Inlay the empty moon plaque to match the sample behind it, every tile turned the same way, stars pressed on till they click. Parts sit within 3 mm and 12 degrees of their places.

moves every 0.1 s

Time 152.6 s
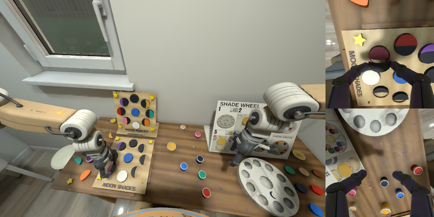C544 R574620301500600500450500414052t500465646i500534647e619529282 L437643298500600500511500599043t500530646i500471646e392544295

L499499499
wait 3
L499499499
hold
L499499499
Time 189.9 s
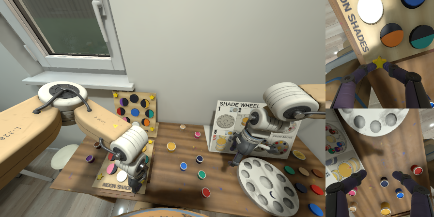C544 R574620301500600500450500414052t500465646i500534647e618529282 L475643282500600500540501592011t500514646i500486646e435548304

Lt500495498i500507498
Lt500496498i500505498
hold
Lt500496499i500506498
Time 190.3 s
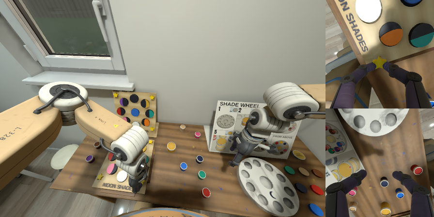C544 R574620301500600500450500414052t500465646i500534647e618529282 L476643282500600500542500591012t500514645i500485646e435548304

hold
hold
L497499499
hold
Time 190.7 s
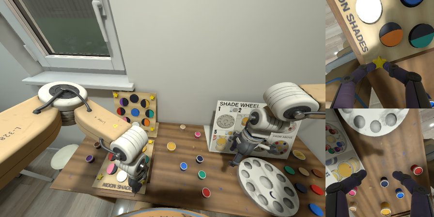C544 R574620301500600500450500414052t500465646i500534647e618529282 L475643282500600500542500591012t500514646i500485646e434548304

hold
hold
L500506499
L500512499501501500500
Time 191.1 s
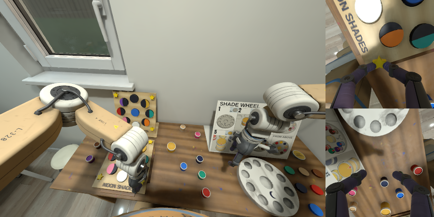C544 R574620301500600500450500414052t500465646i500534647e618529282 L476645283500600500542500591012t500514646i500485646e435549304

L499510499
L500504499
L500503499
L499503499
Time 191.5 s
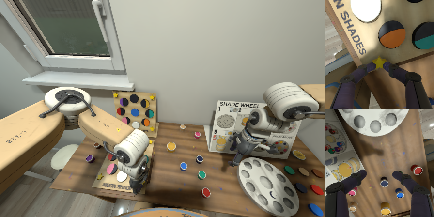C544 R574620301500600500450500414052t500465646i500534647e618529282 L476648283500600500542500591012t500514646i500485646e435552304

hold
hold
hold
Lt500498499i500503499
Lt500499500i500501500
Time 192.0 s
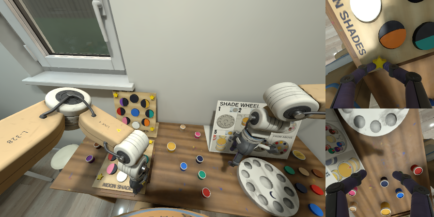C544 R574620301500600500450500414052t500465646i500534647e618529282 L476648283500600500542500591013t500515646i500485646e435552304

Lt500502500i500498500
Lt500504500i500496500
Lt500507500i500494500
hold
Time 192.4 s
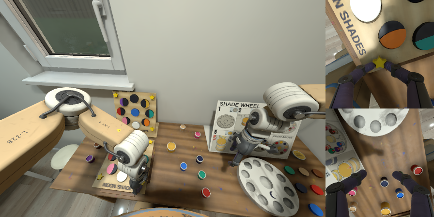C544 R574620301500600500450500414052t500465646i500534647e618529282 L476648283500600500542500591020t500519646i500482647e435552304

Lt500503500i500497500
hold
L499496499
L499489499
L500488505
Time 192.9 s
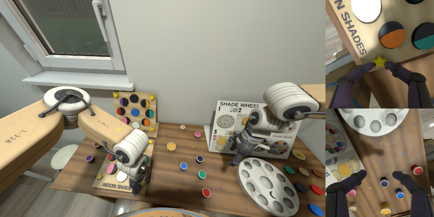C544 R574620301500600500450500414052t500465646i500534647e618529282 L476647283500600500542500591026t500522646i500479647e435551304

L503493515
L503498516
L500501508
L499504501500500500500
